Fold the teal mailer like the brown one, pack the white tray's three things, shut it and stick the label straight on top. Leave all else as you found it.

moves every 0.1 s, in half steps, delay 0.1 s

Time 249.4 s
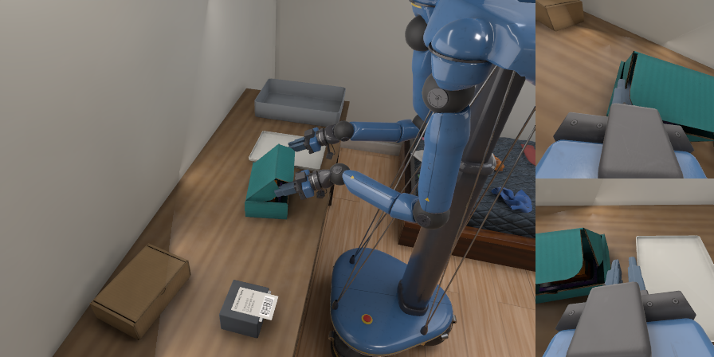C539 R525719567415549520513483598018e654690562 L510725501408539504501493600002e621693443

R492448500532458476505
R492438492537450473500
R491434481540442470512
R485440463544438469500
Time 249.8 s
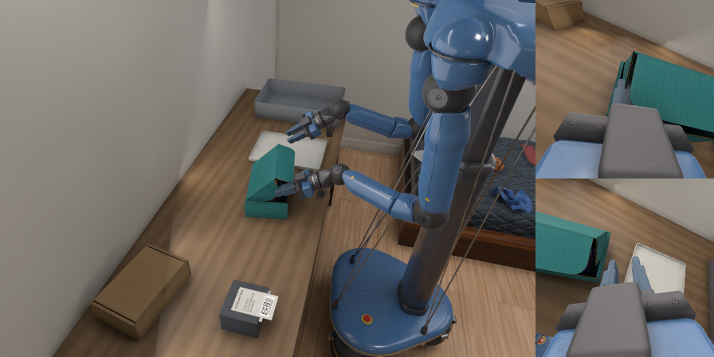C539 R523707568421561507477460589027e646692559 L510725501408539504501493600002e621693443

R483454443544440469518
R479474419542446470500
R476490406538452475516
R478498400535460479500
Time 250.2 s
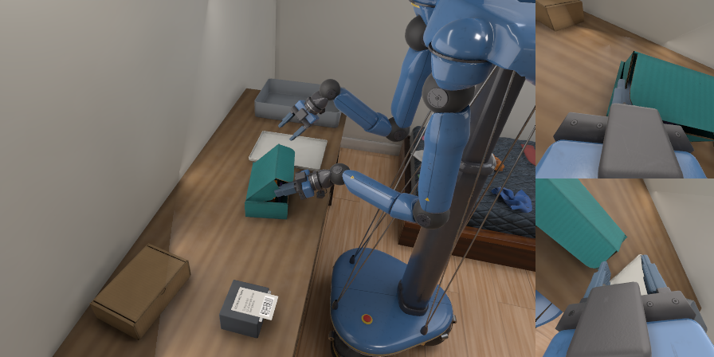C539 R520697555437578497433448552057e624694560 L510725501408539504501493600002e621693443

R482502401530466481500
R484506402525474486500
R485512404518480488503
R485518411515484492500
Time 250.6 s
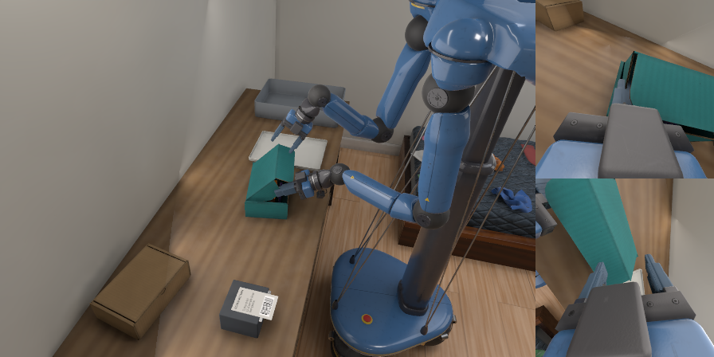C539 R515698531450587502415450517072e606690551 L510725501408539504501493600002e621693443

R487526426510488494500
R490536445505494497500
R493536465 L498502499500500500514
R496520484
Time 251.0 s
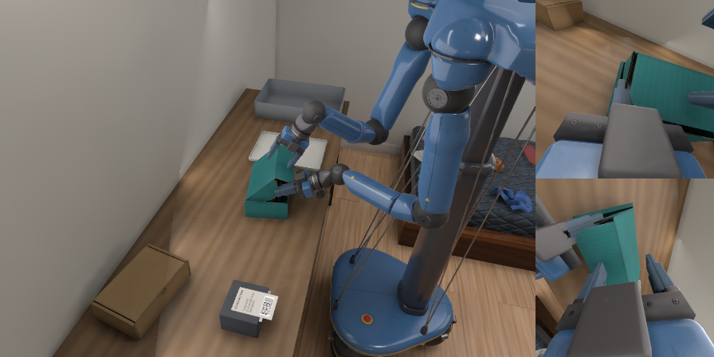C539 R512704517453588505412453508072e603689546 L510725501408539504501493600002e621693443

hold
hold
L499498502
hold
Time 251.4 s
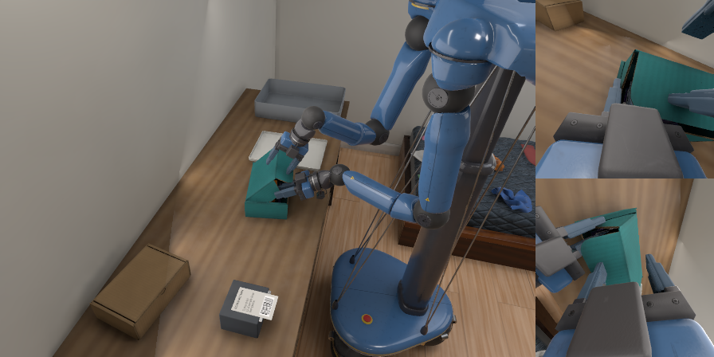C539 R512706515453588505412453508072e603689546 L510725501408539504501494600016e621693443

L510494501
L535484500499502502500
L548482491500500500500
L539494473502492494500
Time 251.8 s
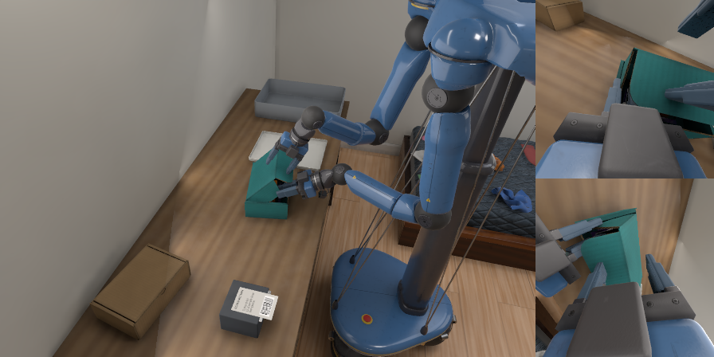C539 R512706515453588504412453508072e603689546 L514724501408538504502494600016e623692441

L515504454502488486495
L487508434501496473500
L471508434503506466493
L466508457507514469500
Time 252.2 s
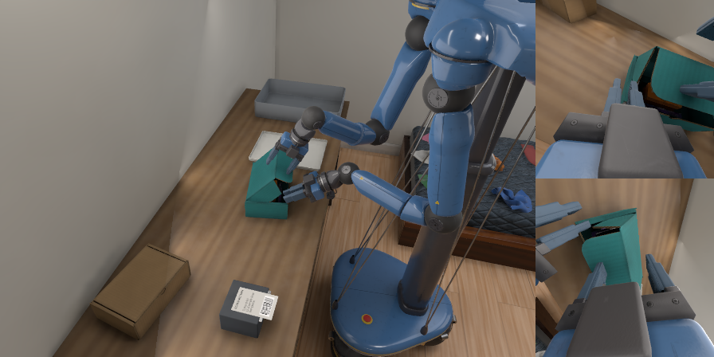C539 R512706515453588504412453508072e603689546 L517724491413549501497493600014e628691438

L466508482512520472500
L465508490514520473500
L460512493515522469500
L451516497521530462500
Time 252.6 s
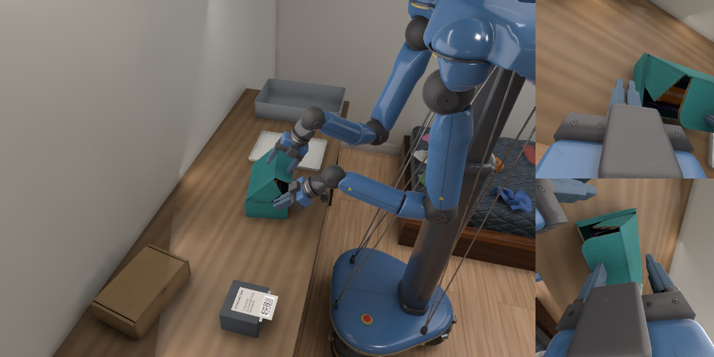C539 R512706515453588504412453508072e603689546 L509725484427567515507485599008e627692448

L442516500526536458492
L436516505527536454500
L433516508528532452500
L433516517526524453500
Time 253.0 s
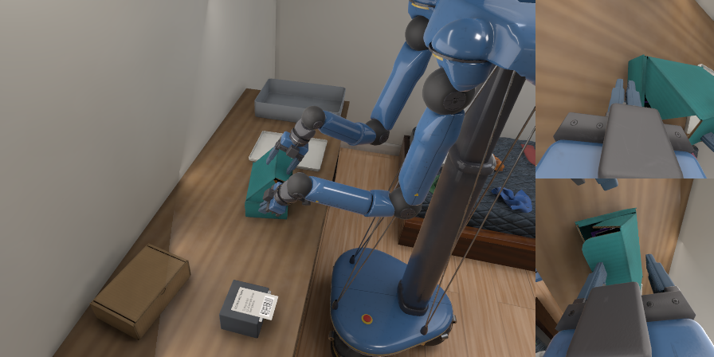C539 R512706515453588504412453508072e603689546 L497729484458580544522462590008e600693454

L437514524520512458500
L445512526517506463500
L454512523512504470500
L461510520511502476500
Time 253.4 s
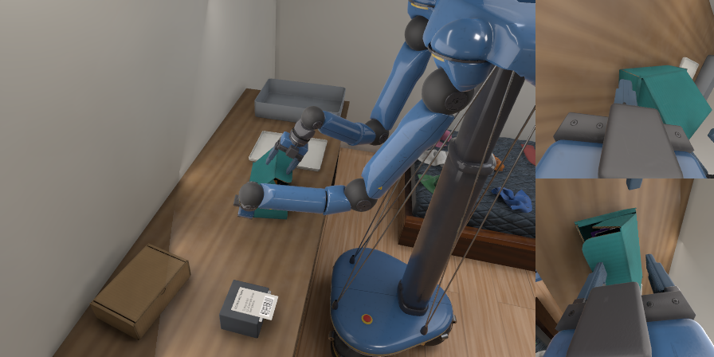C539 R512706515453588504412453508072e603689546 L483733489491579561517441579000e568684454

L464510519508502477500
L473506513507502483500
L488504507502500492500
hold
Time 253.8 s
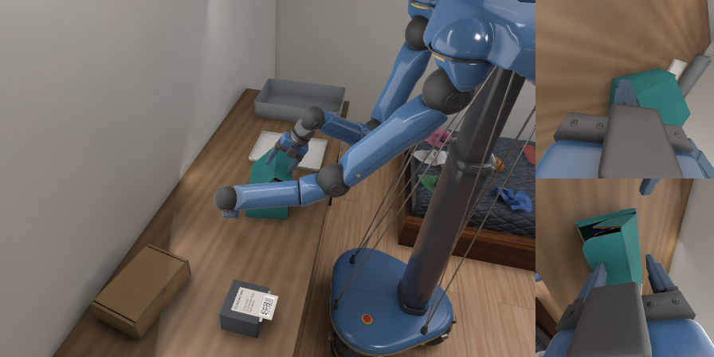C539 R512706515453588504412453508072e603689546 L475734493505574567508433574000e549671454

hold
L502498499
hold
hold
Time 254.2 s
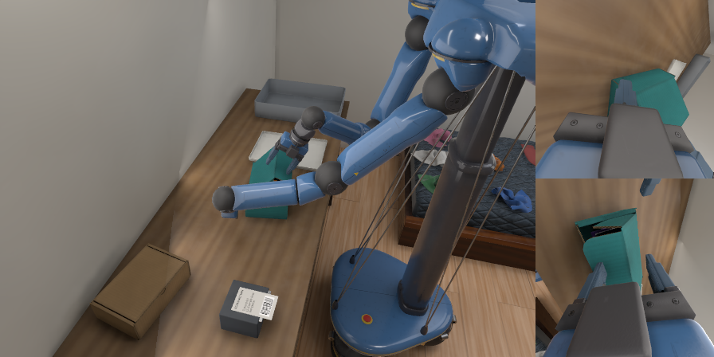C539 R512706515453588504412453508072e603689546 L474734493505575566507433574000e549670454

L507512535
L514522570
L517526581
L516524577
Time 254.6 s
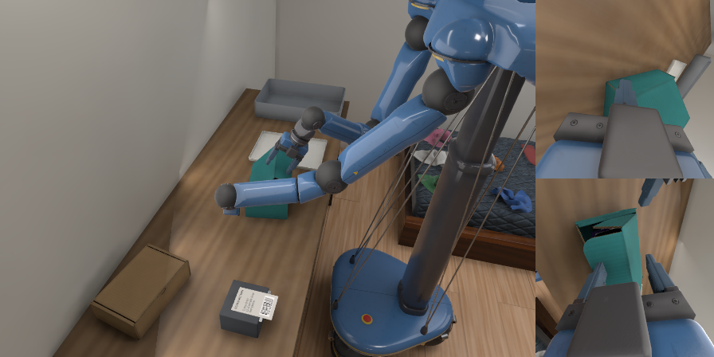C539 R512706515453588505412453508072e603689546 L476737501506575566507433574000e549671457

L518516555
R500502500 L519508530
R505516497500500500497 L511504511
R507534496500500500492
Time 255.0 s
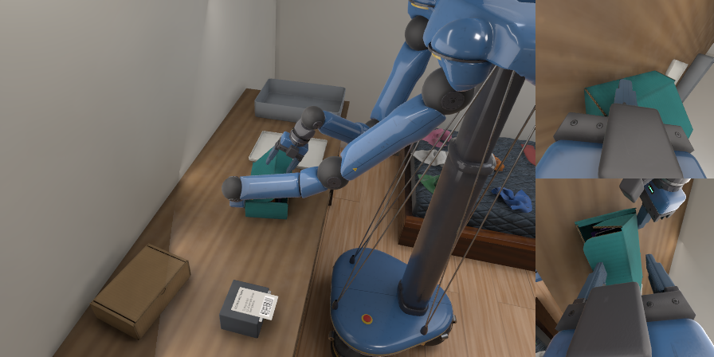C539 R512707515453588504412453508072e603689546 L480741513505575566507434574000e552673463

R502544499501500496500
R496544501500498492484
R489538501498500491500 L500500500
R489534501498500491500
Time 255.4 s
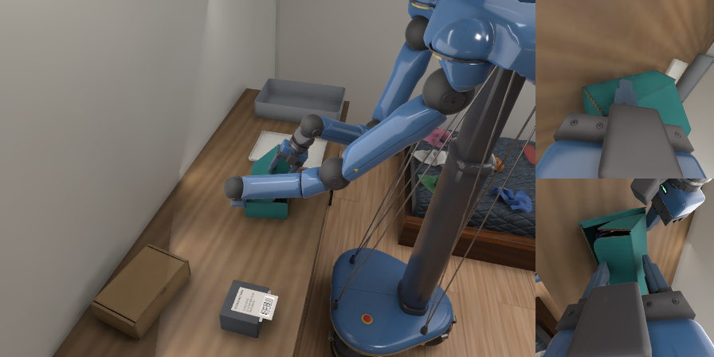C539 R512715514456590504411456507056e604689547 L480741513505575566507433574000e552673463

R498536501499500489500
R504538499499500487500
R506538500500500485500
R506534500500500485503
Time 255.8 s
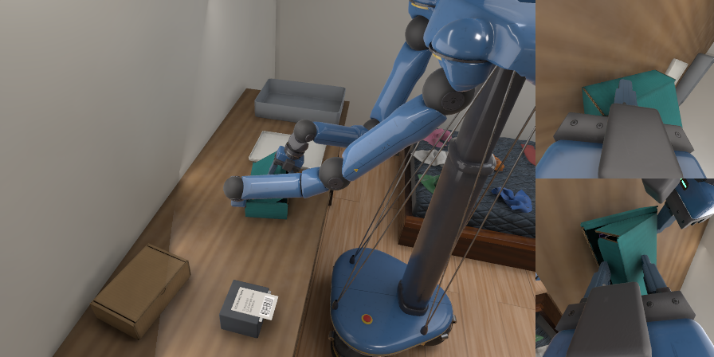C539 R512722514463593503407463508057e602689546 L480741513505575566507433574000e552673463

R506528500499500483500
R508522500499500483500
R504514501499500489500
hold
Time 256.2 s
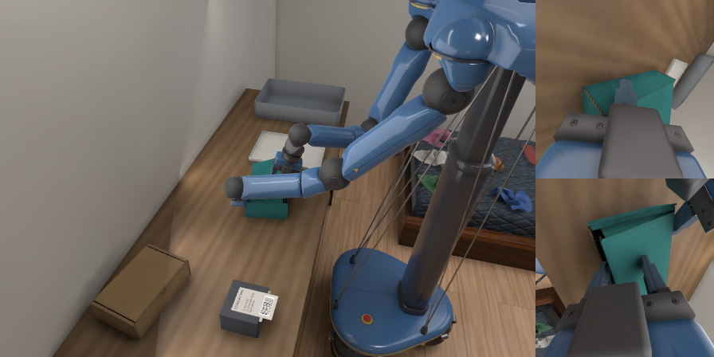C539 R513728514474596502404473508057e599688546 L480741513505575566507433574000e552673463

R498504501501500498500
hold
hold
hold
R508510500499500487508 L492476460500500500510
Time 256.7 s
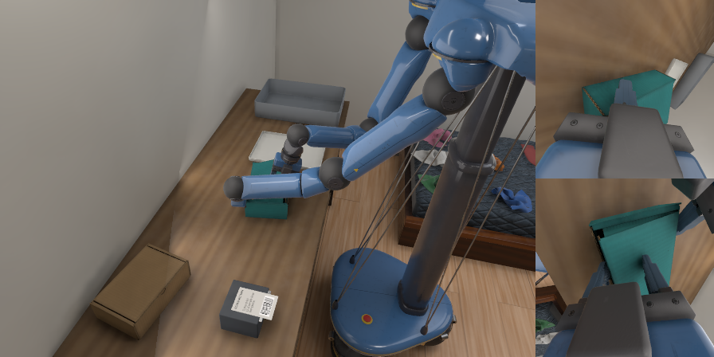C539 R513728514475597502403475508060e599688546 L480741513505575566507433574000e552673463

R517516499498500477500 L484454423500500500509
R517522499499500473500 L480446407
R509522498499500475500 L485448406502498499511
R506522500498500479500 L490456404504490501500
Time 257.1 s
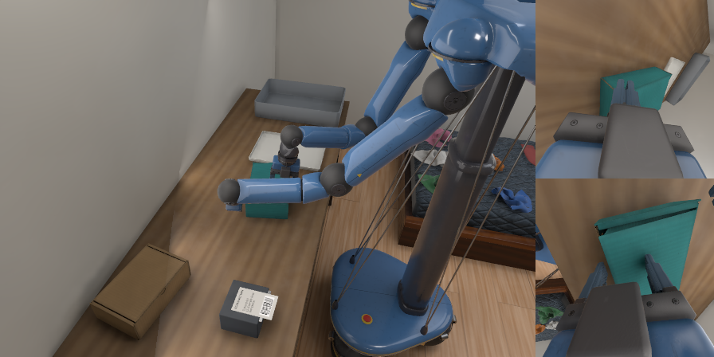C539 R516732514491600501401491509069e595686545 L477732497505575566507433574008e553674457

R504518501498500485500 L494466403505482504505
R502510501 L503478399507474504500
R501500504501500498471 L510486399509468507500
R494472521502500509500 L516492399509466507500
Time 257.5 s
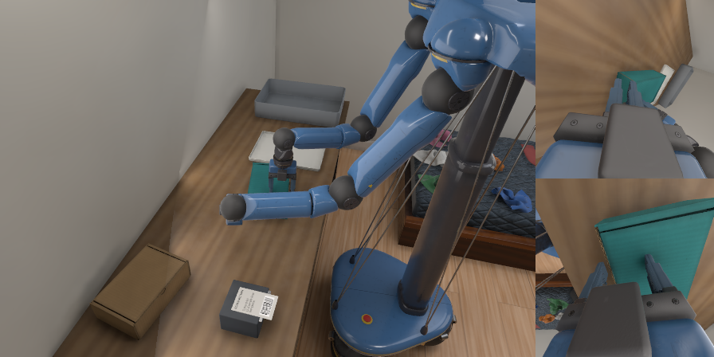C539 R516735514499600500400499508068e590684544 L476725475492571570497430571013e558678447

R483446545503500519460 L518494397509464507503
R473454574502500530460 L524494399510464507500
R467476595502500538460 L531494403510464507500
R465486602505500543464 L537496404510462507500
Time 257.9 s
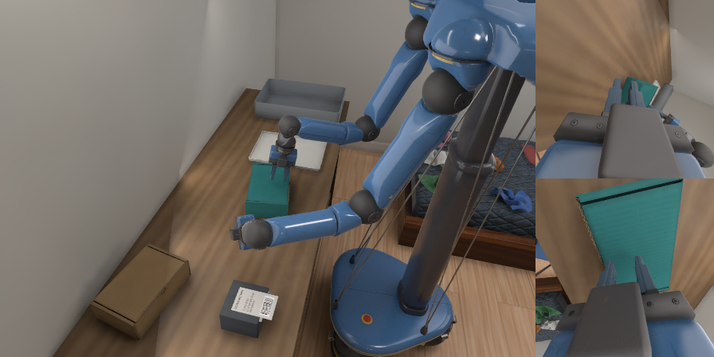C539 R512726526482598501402482508029e595686548 L481723452469565569482424563016e572685440

R467486597505500541500 L541498406510460507503
R479490559503500526500 L545500407510460507500
L551502408510460509500
L556504412510460507500
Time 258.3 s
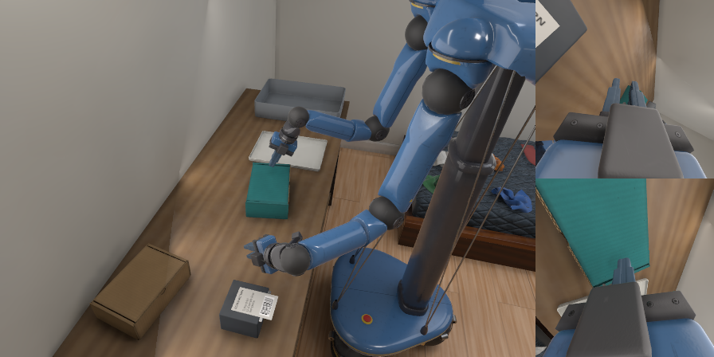C539 R507724543460592504409460508000e606691555 L491723431445557561469418549019e587690439

L559508415510460507504
L564510418510458509500
R499500502 L571512424512458510500
L574516427512458508500
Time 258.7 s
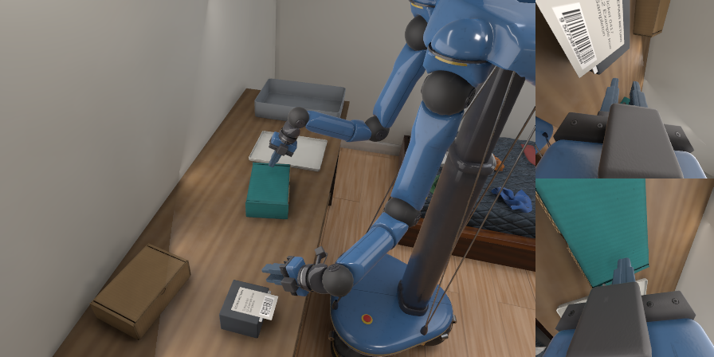C539 R506724542460591504409460508000e606691555 L505725411425548544462413530023e601693444

R500500500 L570520428512458510503
L541526420511468513500
L512528418508480515500
L499518446506490510500
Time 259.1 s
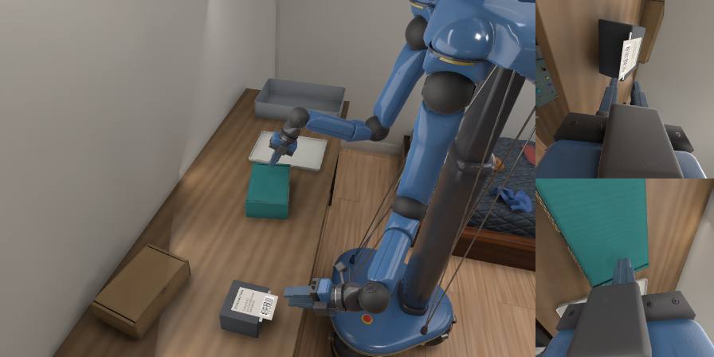C539 R507724543460591504409460508000e606691555 L517729394411537526465407512026e607694449

L499508481
hold
hold
hold
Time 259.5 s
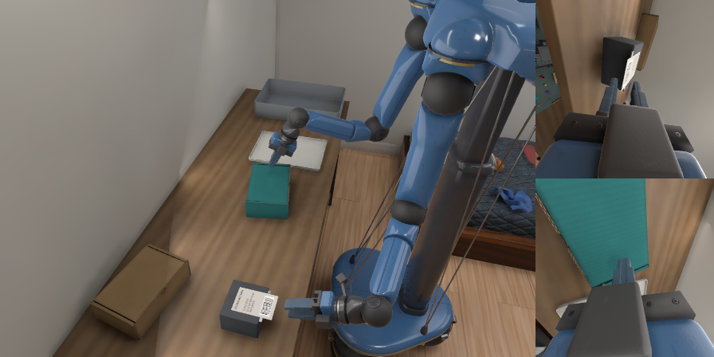C539 R506724542460591504409460508000e606691555 L516731390409534524467406509026e605693445

hold
L484512506506500522500
L470520510511502543496
L462516510511500543500
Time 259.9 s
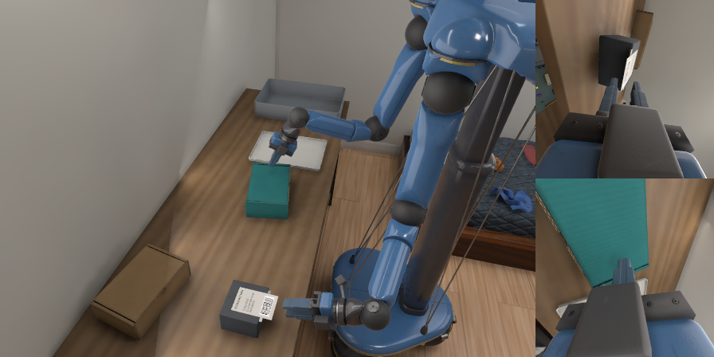C539 R506724542460591504409460508000e606691555 L514733391406523526478403506026e605693444

L457508511509498536500
L461504512505498520500
L470502510502500507478
L484500506
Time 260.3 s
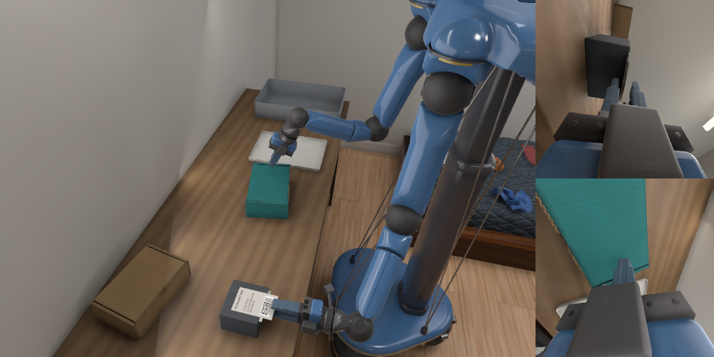C539 R506724542460591504409460508000e606691555 L505735393403501526500400501015e599691436

hold
hold
L500496500
L500474500
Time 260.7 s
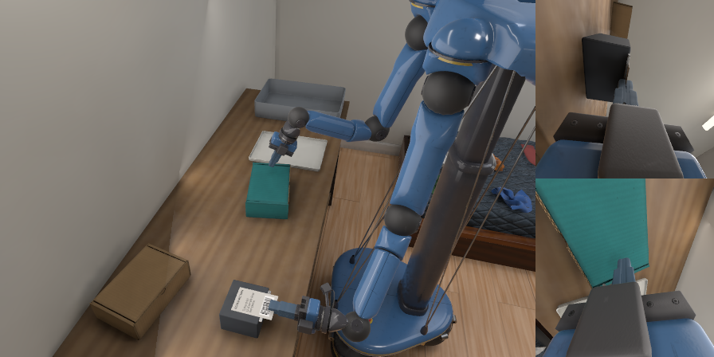C539 R506724542460591504409460508000e606691555 L504734394403500526500400500000e597691435

L500452500
L502462501
hold
hold
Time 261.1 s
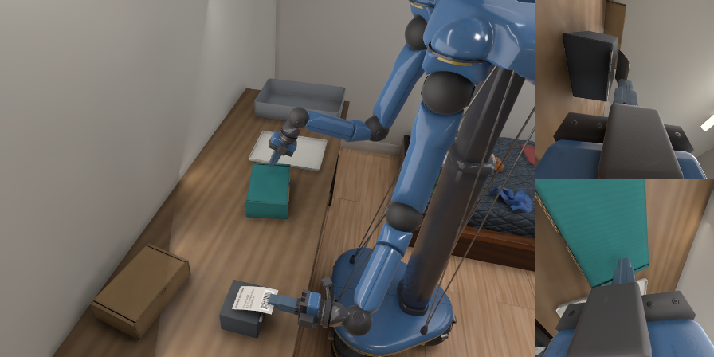C539 R506724542460591504409460508000e606691555 L504727394403501526499400500000e600692439

hold
hold
hold
L487472525498508499500
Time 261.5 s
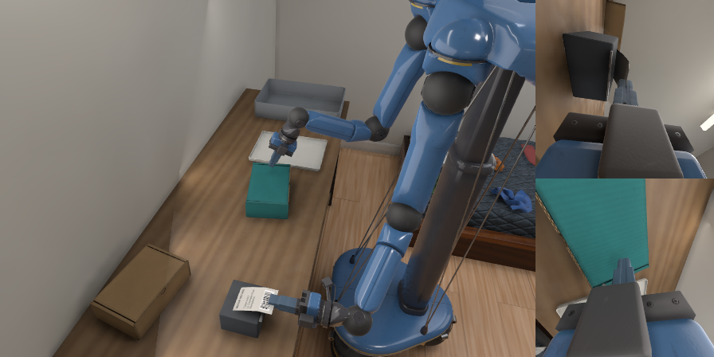C539 R506724542460591504409460508000e606691555 L504728394403500526500400500000e600692439

L472448555495518496500
L464458577493526496500
L458478590493530496500
L458486598493532494500
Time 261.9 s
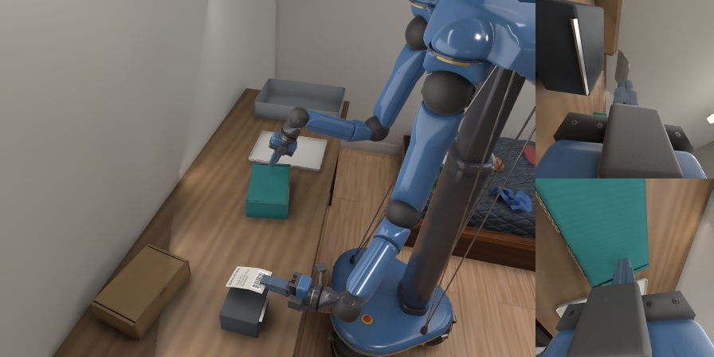C539 R506724542460591504409460508000e606691555 L498720407408504540498400505000e600693442

L462488599493534494500
L470490602491534495500
L475490603491532495500
L479492604493532494500
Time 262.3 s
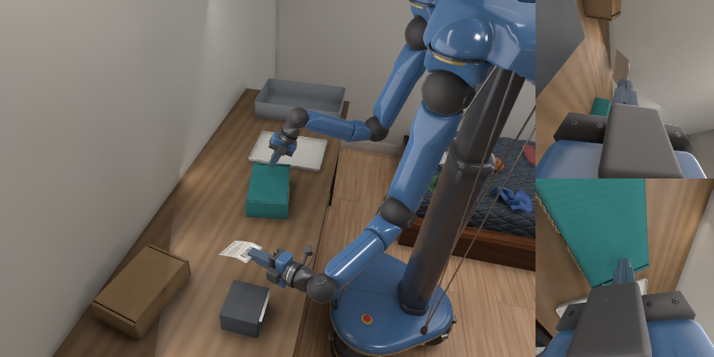C539 R506724542460591504409460508000e606691555 L490717429421511561495401512000e597692443

L485494606491534493500
L491496606491534495500
L496496605493534496500
L501496606491534493500
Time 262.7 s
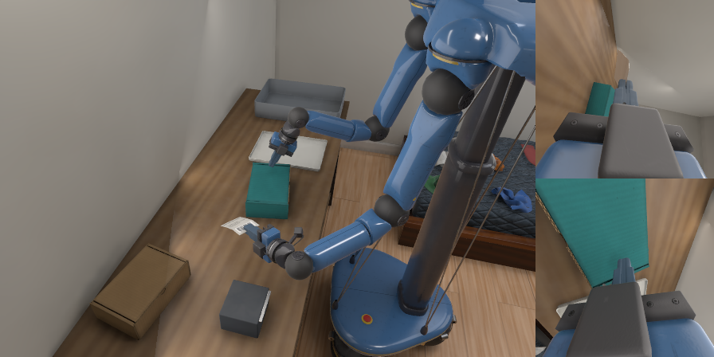C539 R506724542460591504409460508000e606691555 L487716453440518578495402519000e592692444

L508498606491534493500
L514500606491534493500
L519502605491534493500
L525502603493534494500
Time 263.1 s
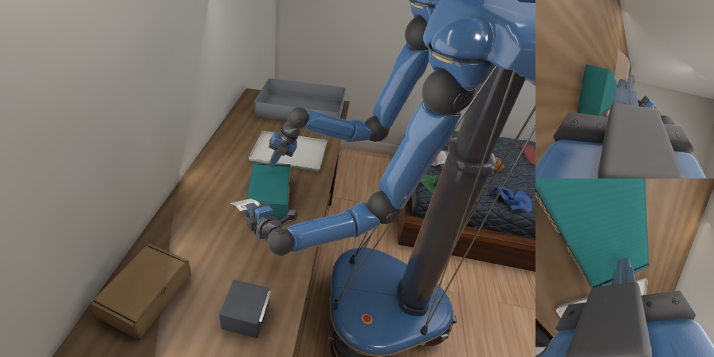C539 R506724542460591504409460508000e606691555 L489716477463527589496404527000e587691447

L530502602493534494500
L534502601491534495500
L541502599491534495500
L546502596491534493500
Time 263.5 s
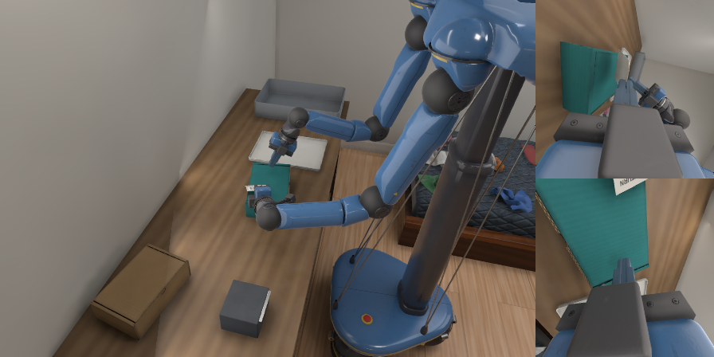C539 R506724542460591504409460508000e606691555 L498717503492534594501406534000e582690452

L542502587493532494500
L527502553497520497500
hold
L501498498500500500500
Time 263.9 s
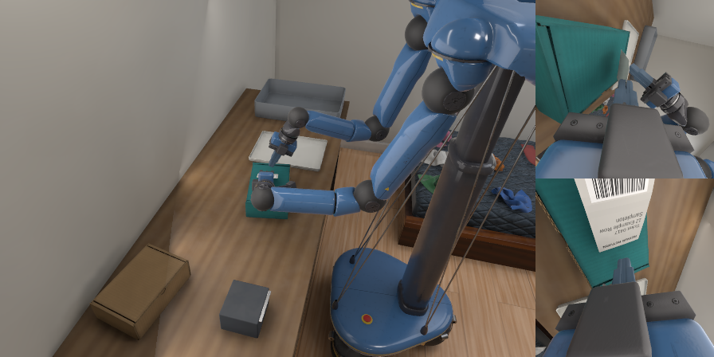C539 R506724543460591504409460508000e606691555 L504717515507538592504407537000e579689456

hold
R501500498 L501502498
R500506494499500487500 L502518501
R497512489497500474500 L503532503500502500500
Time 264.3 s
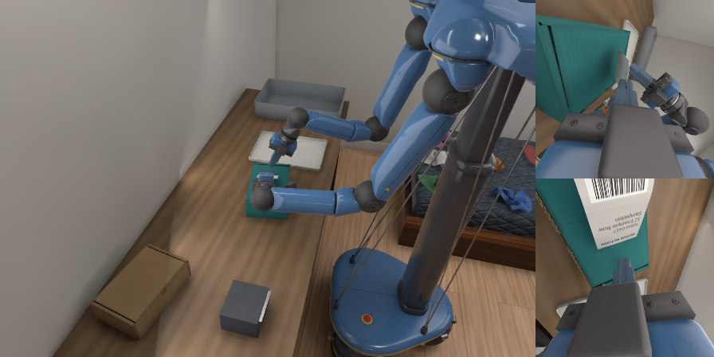C539 R507725542461592504408461508000e606691555 L504718515507537592504407537000e579689456

R496512486496500470500 L505538505
R498512485498500470500 L502540509
R500510484498498470500 L503540511
R500512484497498472500 L503534511
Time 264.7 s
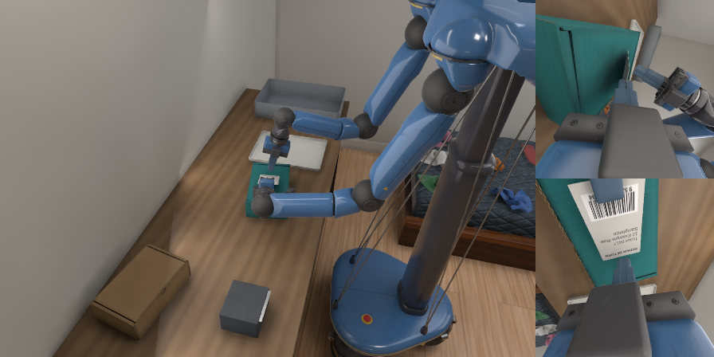C539 R506728538486599501401486508000e591685553 L505728517508537592504407537000e578688456

R500518492499500483500 L502520509
R501528498
R502532501
R502530501 L500498500500500500512
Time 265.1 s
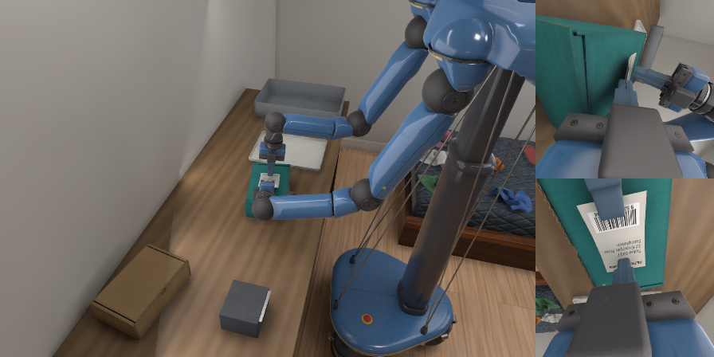C539 R506733537493600501401493508000e587683552 L505730518508537592504407537000e577688457

R500518500
hold
hold
L500498492
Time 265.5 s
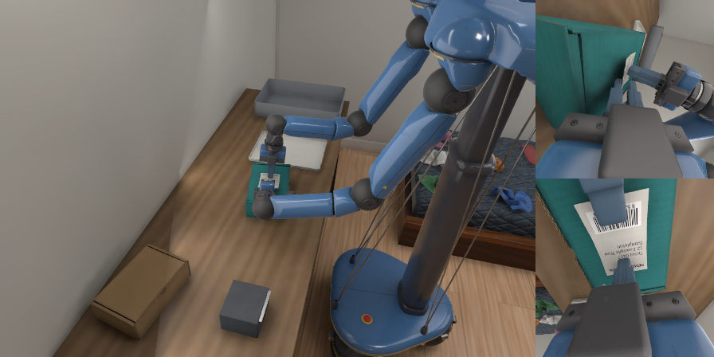C539 R506734537493600501401493508000e588683552 L505730518508537592504407537012e577688457

L496486463
R500510500 L494474434500498500506
R499498496 L494470424500492500500
R499486487 L500470427500486500506
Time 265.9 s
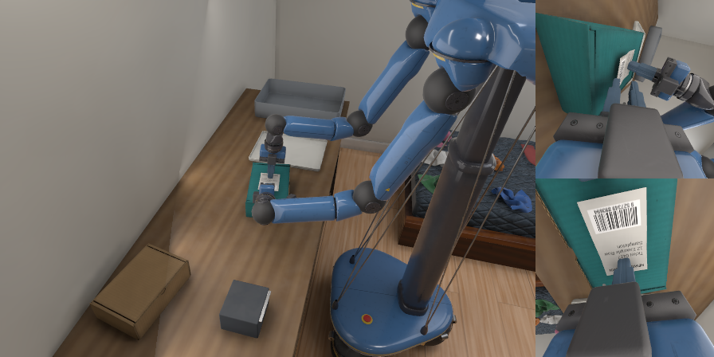C539 R506734537493600501401493508000e588683552 L504726508506537593504407537018e578688454

R498484464 L501470430500484500500
R497494445 L503470430500482500506
R497512458 L505468429500482500500
R499522483 L504472435501484498500
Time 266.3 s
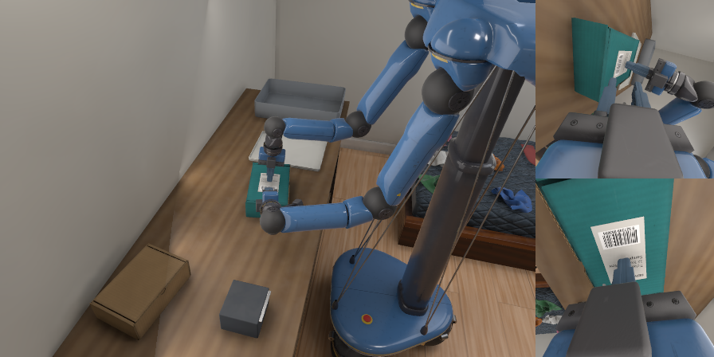C539 R505733529493600501401493508000e586682549 L504720492494538592499407538030e585691450

R501516498 L501484461501490498500
R500510500
R499498496
R499486487
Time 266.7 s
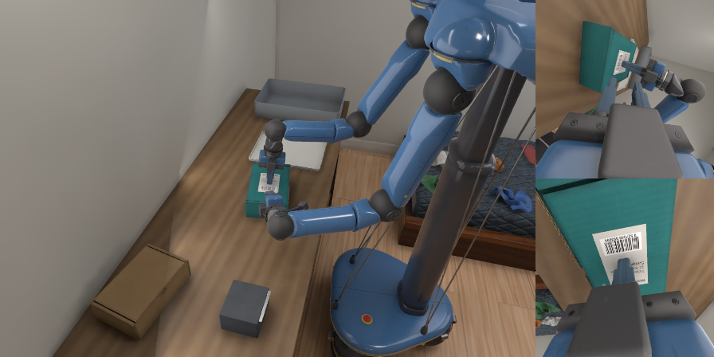C539 R505734528493600501401493508000e586682548 L505716485488538592496407537030e589691449

R498484464
R497494445
R499512458
R500522484
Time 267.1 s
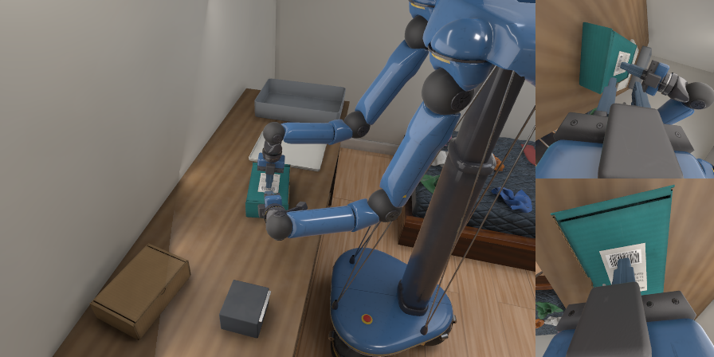C539 R504733519493600501401493508000e584681545 L504717485489538592496407537030e589691449

R499516498
hold
hold
hold
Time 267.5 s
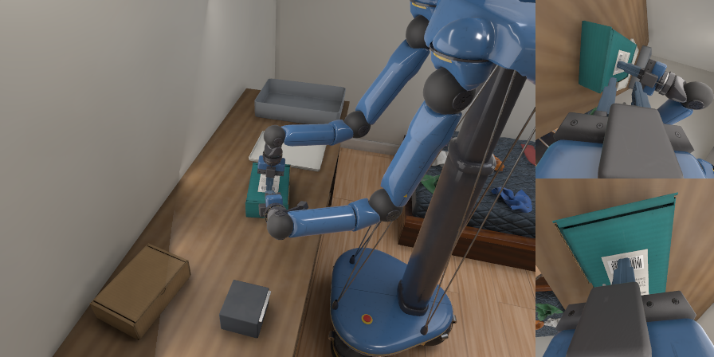C539 R504734518493600501401493508000e584680544 L505716485489538592496407537030e589691449

hold
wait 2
L498500499
L496500499
L494500498
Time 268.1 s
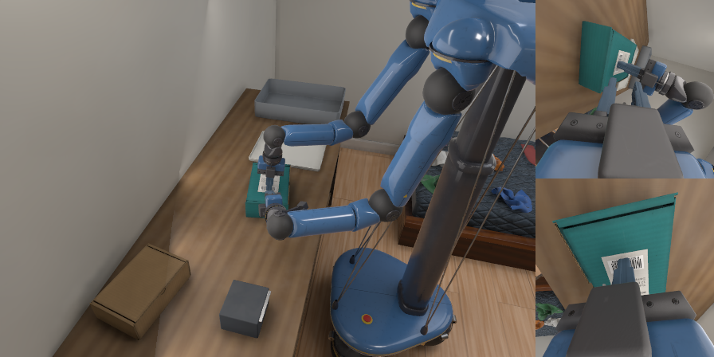C539 R504734518493600501401493508000e584680544 L505716485489538592496407537030e589691449

hold
hold
hold
R501478519499500502520
R505448543501500504528
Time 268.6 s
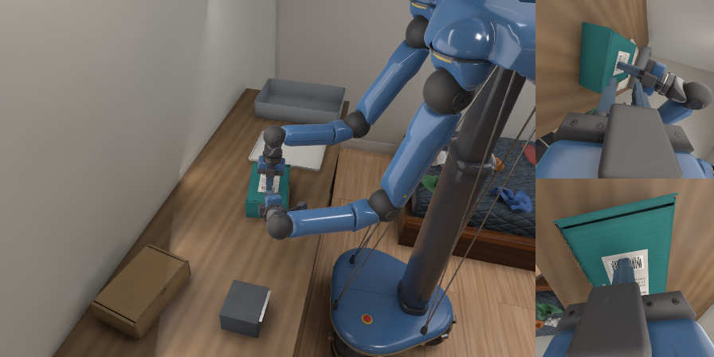C539 R504734518493600501401493508000e583680544 L504716485489538592496407537030e588691449

R509444565502500509500
R517460581501500513530
R521468589501500517500
R519472588501500517508
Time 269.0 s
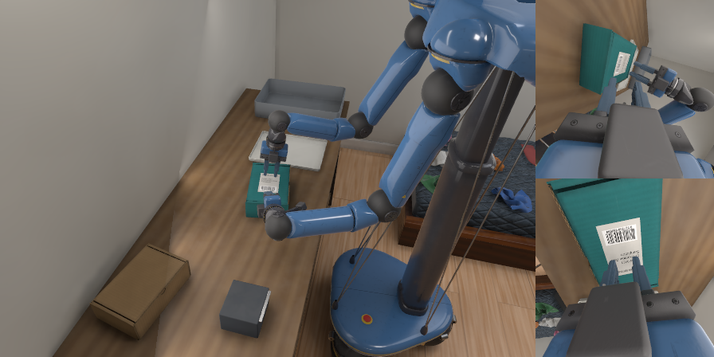C539 R506724531487599501401487508035e590684550 L504717484489537592495407537030e588691449

R517474588501500517500
R517474588501500517507
R517474588503500518500
R515474581504500516500
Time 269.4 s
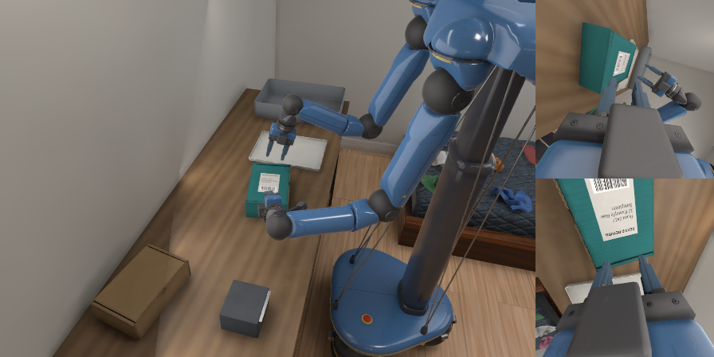C539 R511718551473596502404473508050e601689557 L504716485489538592496407537030e588691449

R509484548502500509500
R504496516
hold
hold
